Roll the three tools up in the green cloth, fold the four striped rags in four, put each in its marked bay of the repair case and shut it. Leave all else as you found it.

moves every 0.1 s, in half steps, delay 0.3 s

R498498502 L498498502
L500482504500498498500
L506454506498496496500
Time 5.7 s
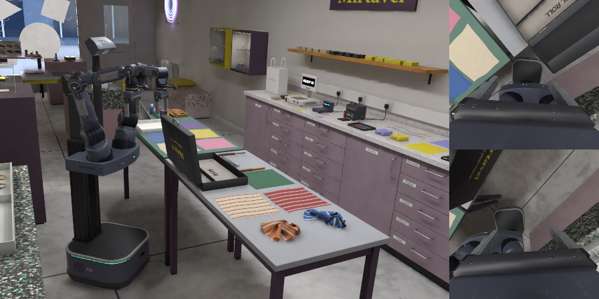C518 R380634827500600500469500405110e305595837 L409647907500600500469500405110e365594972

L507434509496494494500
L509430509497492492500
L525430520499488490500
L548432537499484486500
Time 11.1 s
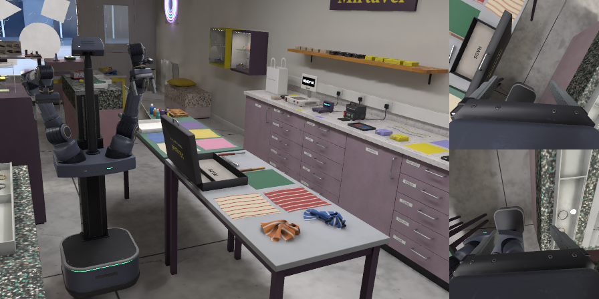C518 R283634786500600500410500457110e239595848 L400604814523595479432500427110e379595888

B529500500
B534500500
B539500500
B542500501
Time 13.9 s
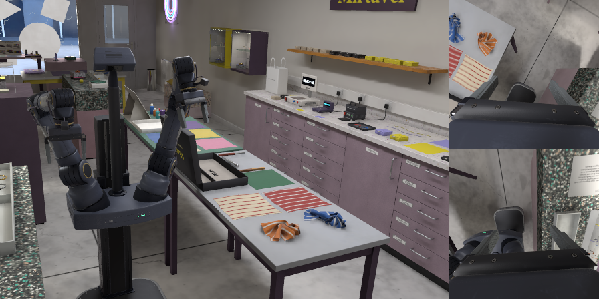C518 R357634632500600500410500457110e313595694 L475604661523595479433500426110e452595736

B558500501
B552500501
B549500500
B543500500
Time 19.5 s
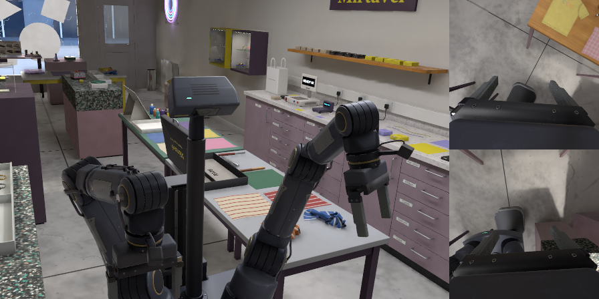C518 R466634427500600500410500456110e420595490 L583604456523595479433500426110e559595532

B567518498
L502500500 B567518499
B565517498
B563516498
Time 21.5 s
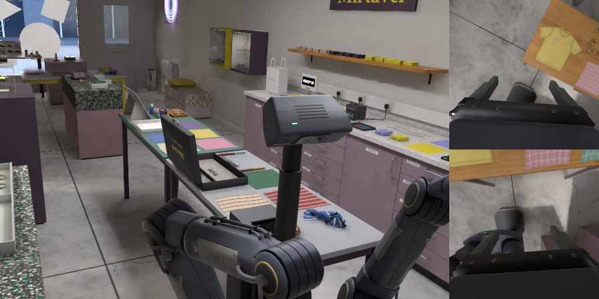C518 R521634373500600500409500458110e477595434 L639604399523595479432500427110e617595474

B497544496
B497549495
B497553495
B496558495
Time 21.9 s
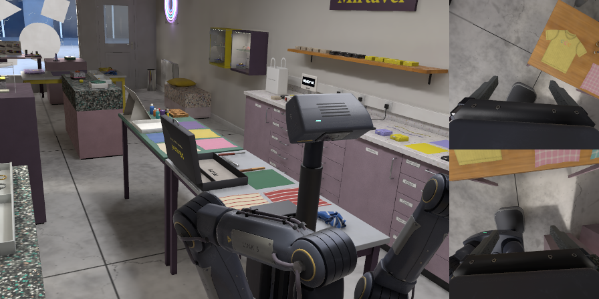C518 R535634381500600500409500459110e490595442 L653604407523595479431500428110e630595481

B496560495
B496562495
B496565494
B496569494
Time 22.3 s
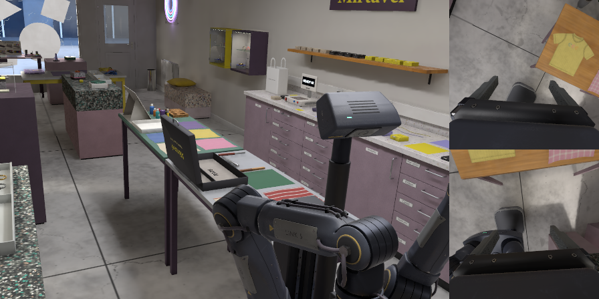C518 R551634390500600500408500460110e509595454 L669604414522595478430500429110e650595490

B496571494
B495573494
B495573493
B495576493
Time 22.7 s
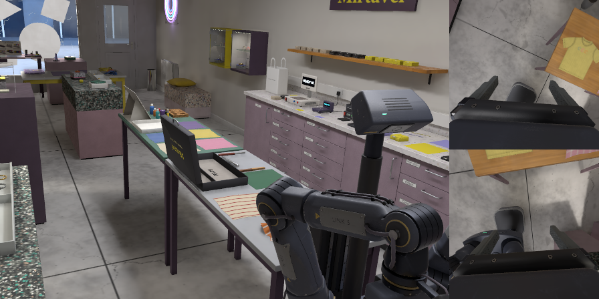C518 R573634403500600500408500462110e533595467 L692604425522595478429500430110e674595501

B495577493
B495578494
B495578493
B495578493
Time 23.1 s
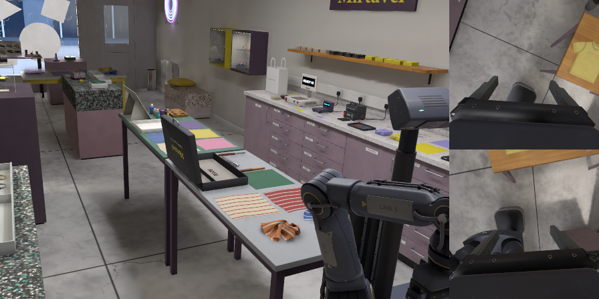C518 R603634419500600500407500464110e560595482 L722604439521595478427500431110e702595513

B495575493
B496574494
B496575494
B495574494
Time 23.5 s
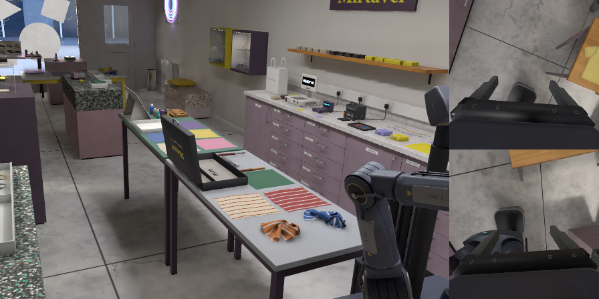C518 R631634434500600500406500466110e589595498 L751604451521595477426500433110e732595526

B495572494
B496569494
B496566494
B496565494
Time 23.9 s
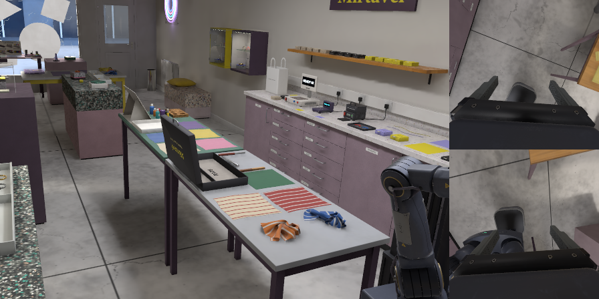C518 R658634447500600500406500467110e618595512 L778604462520595477425500434110e760595537

B496562494
B496557495
B496554495
B497551496
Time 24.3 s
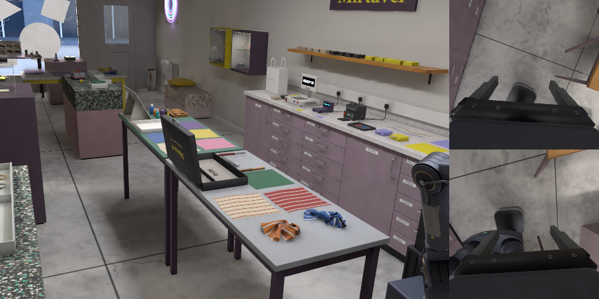C518 R682634459500600500405500469110e643595524 L802604471520595476424500436110e787595547

B497548496
B497543496
B497538496
B498534497
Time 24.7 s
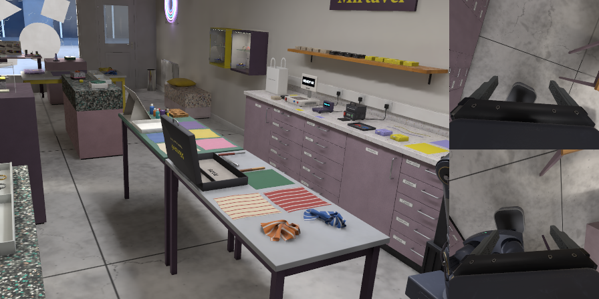C518 R702634468500600500405500470110e664595534 L822604479520595476423500437110e808595555

B498529498
B499524498
B499519498
B499514499
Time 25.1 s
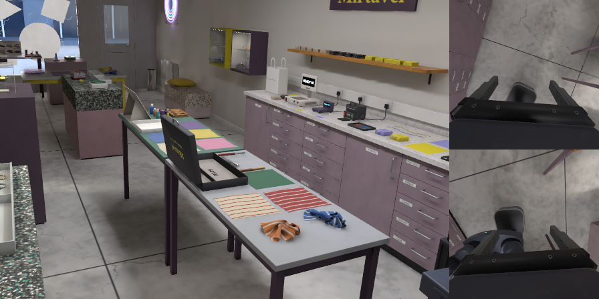C518 R716634474500600500404500471110e680595541 L836604484519595476422500437110e824595560

B499509500
B499505499
B497502496
B491503490
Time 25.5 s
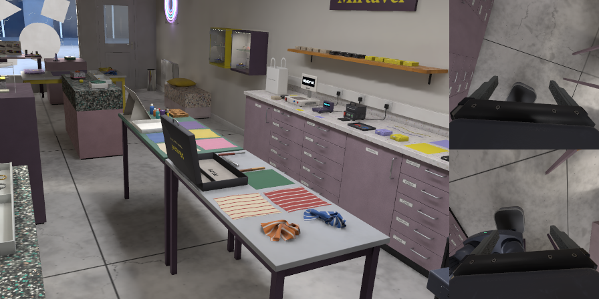C518 R722634476500600500404500472110e688595544 L843604486519595476422500438110e831595563

B482505482
B473508473
B465511464
B459513456
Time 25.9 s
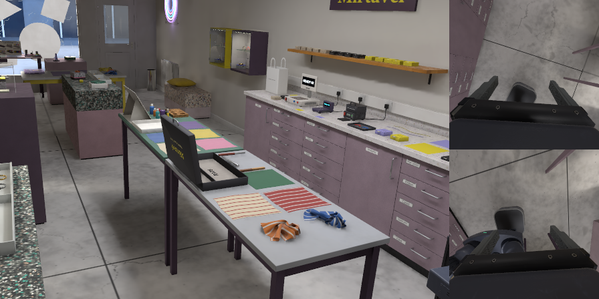C518 R721634478500600500404500473110e688595547 L842604486519595476421500439110e832594564

B453515449
B447517444
B441520438
B438522434
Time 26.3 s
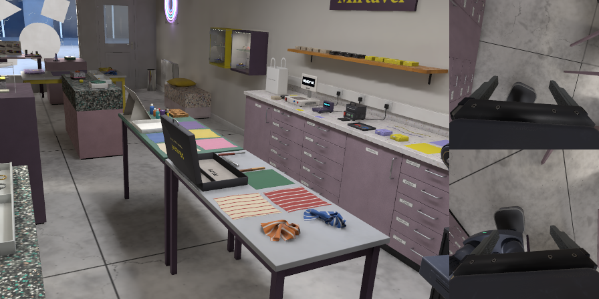C518 R710634501500600500401500485110e686595569 L830604495516595474414500449110e831594572

B435523430
B434523429
B431524427
B432524427
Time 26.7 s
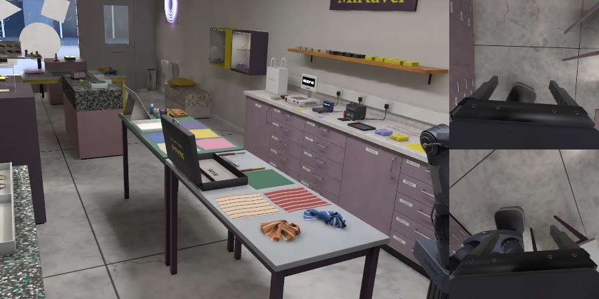C518 R698634539500600500400500503110e686595608 L815604510511595471406500465110e830594585

B432524427
B436523431
B437522433
B441520437
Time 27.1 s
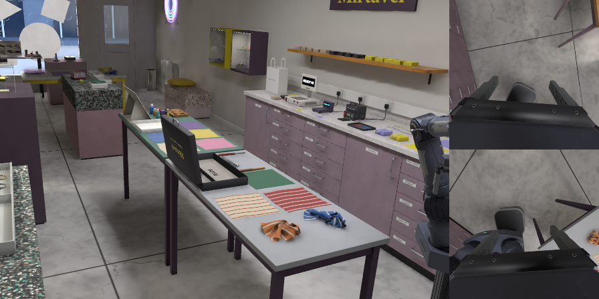C518 R693634584500600500403500524110e696595653 L801604530505595469401500486110e831595600

B446518442
B451516448
B459513457
B465511463
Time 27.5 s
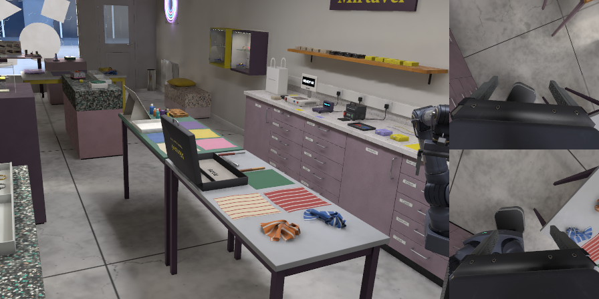C518 R696634619500600500408500540110e714595692 L794604548499595469400500503110e836595613

B474508472
B481506480
B489503489
B496500495
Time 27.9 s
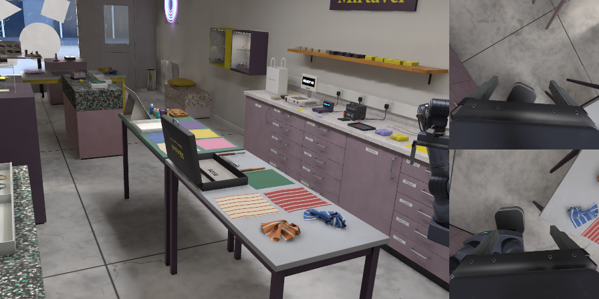C518 R703634649500600500415500553110e730595717 L790604565495595469402500518110e840595622

B499493496
B498485492
B495476486
B493468481
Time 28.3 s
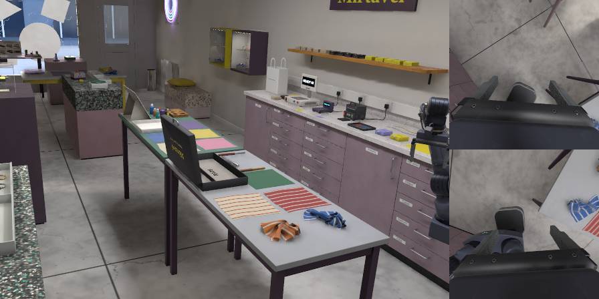C518 R705634654500600500417500556110e735595723 L789604568494595470402500521110e842595625

B491460476
B490453472
B489447468
B487441464
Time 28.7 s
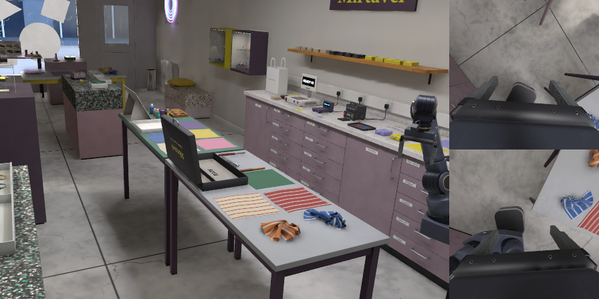C518 R696634667500600500420500559110e730595733 L776604576492595470403500525110e833594630

B486437462
B485434460
B484432459
B484430457
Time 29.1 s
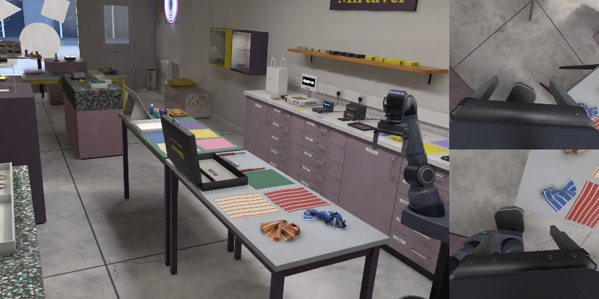C518 R677634695500600500426500567110e719595756 L748604597489595471406500534110e812594644

B484428456
B484429457
B484431458
B484433459
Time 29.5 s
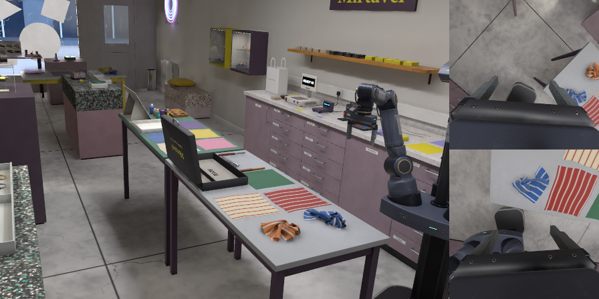C518 R659634734500600500435500576110e708595789 L717604628486595472411500546110e786594666

B486437462
B487443466
B489449469
B490456473
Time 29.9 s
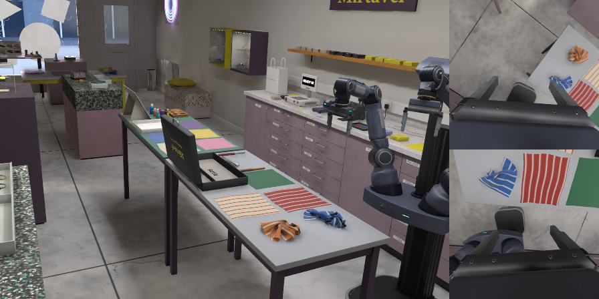C518 R645634775500600500444500583110e701595823 L690604663483595474417500556110e763594692

B492462477
B493468481
B496477486
B497486491
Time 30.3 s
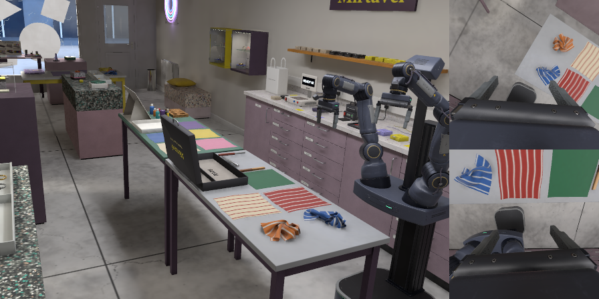C518 R639634802500600500451500587110e698595849 L675604686481595476422500562110e748595713

hold
hold
hold
hold
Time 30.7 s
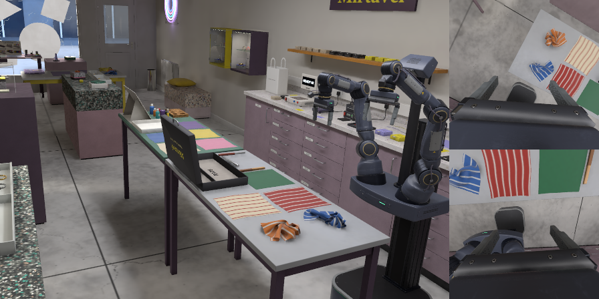C518 R636634817500600500455500589110e697595862 L667604700480595476425500566110e741595723

hold
hold
hold
hold
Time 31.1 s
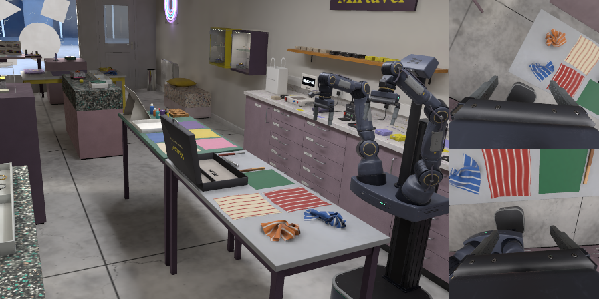C518 R637634816500600500455500589110e697595862 L667604700480595477425500566110e741595723

B500498500
B501493500
B503484500
B505475499
B506466499
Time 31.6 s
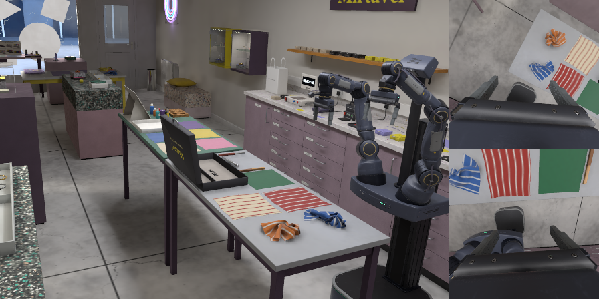C518 R637634817500600500455500589110e697595862 L667604700480595477425500566110e741595724

B507459499
B509452499
B510446498
B511440498
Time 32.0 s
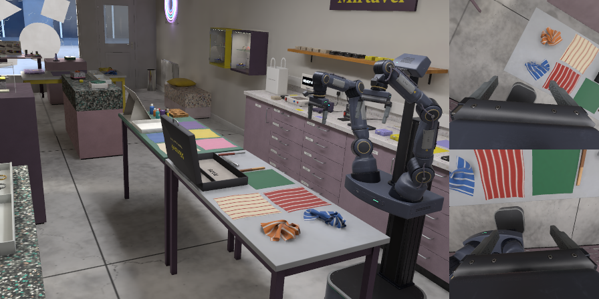C518 R629634826500600500455500589110e691595870 L660604709480595477425500566110e735595731

B511436498
B512433498
B512430498
B512430498
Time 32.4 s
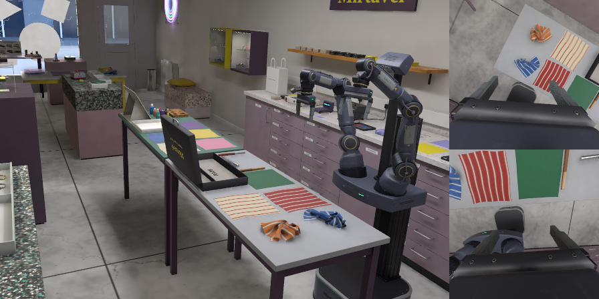C518 R615634846500600500456500590110e678595888 L645604729479595477425500566110e721595749

B513429498
B513431498
B513431498
B512434498
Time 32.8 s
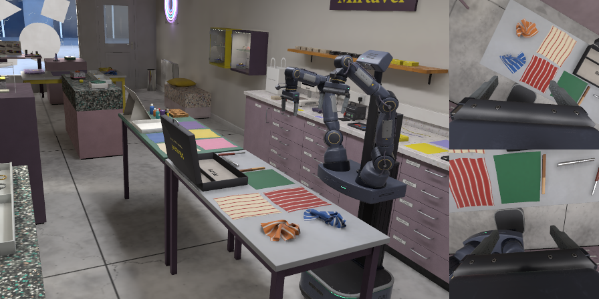C518 R597634871500600500456500590110e661595912 L627604754479595477426500567110e703595774

B511438498
B510443498
B509449498
B508456499
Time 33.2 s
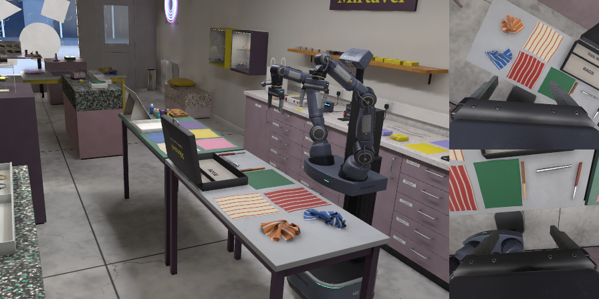C518 R580634895500600500457500590110e644595936 L608604778479595477426500567110e685595797

B506463499
B505471499
B504479499
B502488500
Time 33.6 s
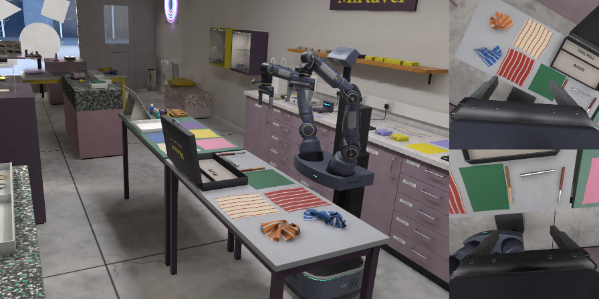C518 R569634912500600500457500590110e631595955 L597604794479595477426500568110e672594816

hold
hold
hold
hold
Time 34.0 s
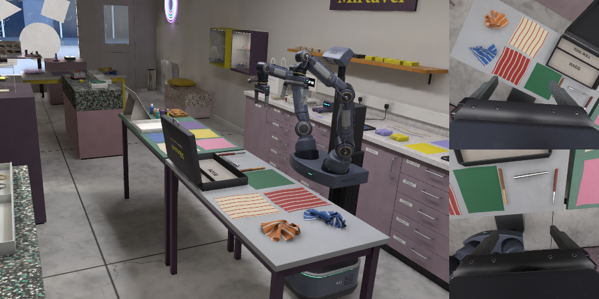C518 R563634920500600500457500590110e625595963 L591604802479595477427500568110e666594824

hold
hold
hold
R492508501500492500460 L495518516502502498460
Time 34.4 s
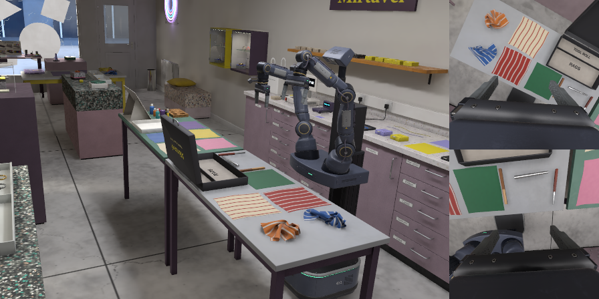C518 R564634919500600500457500590110e625595963 L591604802479595477427500568110e666595824

R480520505500482500460 L486538533502504496460
R468532506500474500460 L477556551504506494460
R461536507500468500500 L472566560504508494460
R459538507500466500460 L472572564506508494460
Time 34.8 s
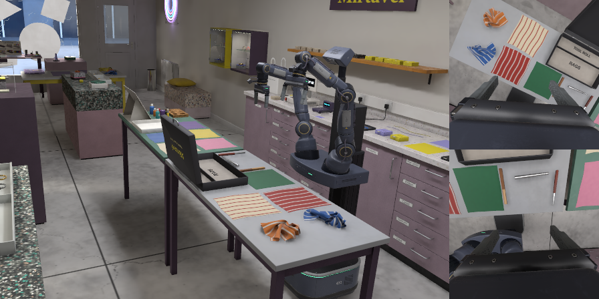C518 R562635919500600500454500589110e625595963 L590607804480595478427500568110e666594824

R459538507500466502460 L471574566506508494500
R462538505500466502473 L472572564506508494500
R459540507500466502500 L470574564507510492500
R459540507500466500500 L470572562507510492500
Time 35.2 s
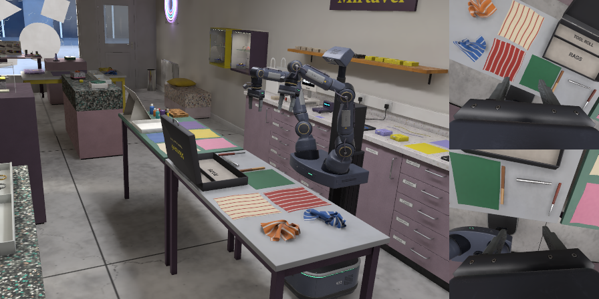C518 R554643921501600500435500576071e618597964 L584621816483597482431501572054e666594824

R459540507500466500500 L470574564506508494500
R458538505500466500500 L470574564506508494500
R459538507500466502500 L472572564506508494500
R460540505500464502500 L470574564507510492500
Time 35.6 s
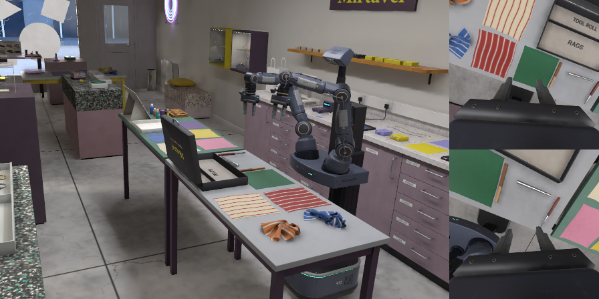C518 R545652922501600500418500557050e611600965 L577637830488598487436502577050e661595826

R462538505500466500500 L472572562506510494500
R462538503500466500500 L472572562506508494500
R464538504500466502500 L472572562506508494500
R468540502500466502500e461528509 L470572562506508494500
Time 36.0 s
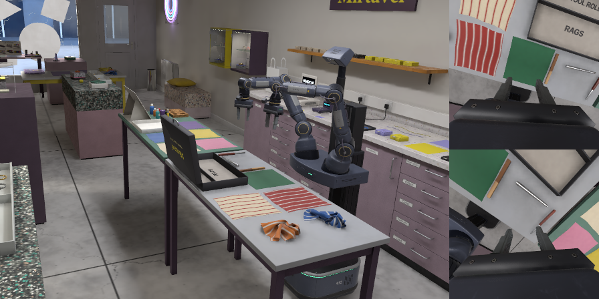C518 R535661924500600500406500534050e602604966 L570653844492599492441502581050e653597829

R470542498500466502500 L470574562506508494500
R472542496500466500500 L470574560504508494500
R474542494500466500500 L472578556504508494500
R478542493500466500500 L473580550504508496500
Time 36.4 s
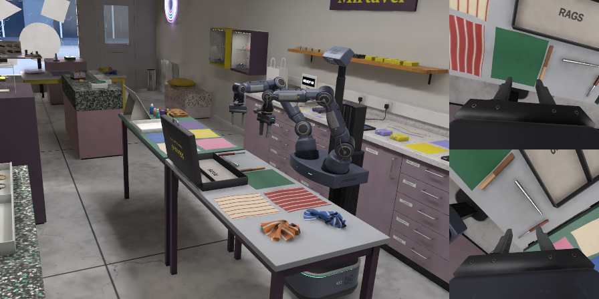C518 R527670925500600500400500509050e594609967 L563669857496600497446501584050e642601834

R481544491500466502500 L473584544502508498500
R481544489500466502500 L475588540502508500500
R481544489500466500500 L475588538500508502500
R485538491500470500500 L478578533500506502500
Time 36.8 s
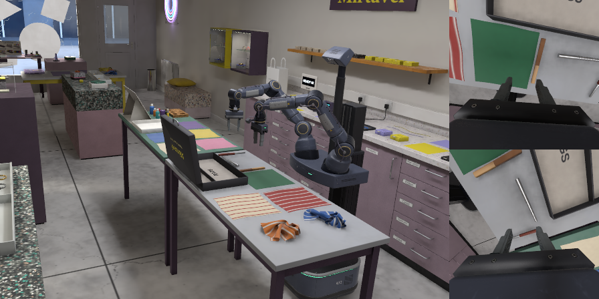C518 R522679923501600500401501484050e587615968 L557686869500600500451500587050e629608840

R487534491500474502500 L480568529500506502500
R490526493500480502500 L485554521
R494520494500484500500 L489540517502504500500
R496510496500490500500 L495524510
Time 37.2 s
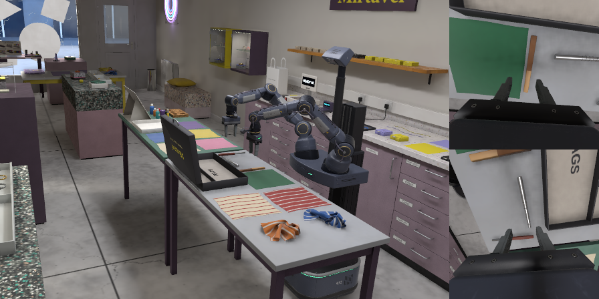C518 R518688922501600500407500464050e581621968 L552702876500600499455501589050e620616846

R500502498
L504498498500500502500
hold
L502498500
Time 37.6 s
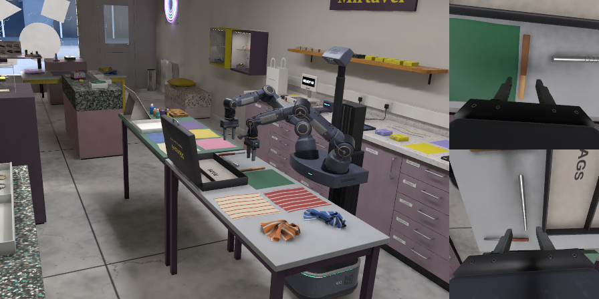C518 R515692921500600500412500453050e578624967 L549711880501600500458500591050e615622849

hold
hold
R504496498
R506496498 L504496498
